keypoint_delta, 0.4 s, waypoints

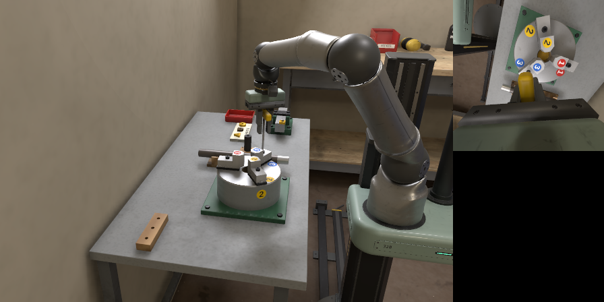R 114 462 1105, 0 100 -2, -97 0 -23, 17. Base. Camera 677, 0 44 90, 100 0 0

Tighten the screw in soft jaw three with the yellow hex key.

R500501499476500481518500525 B500500500
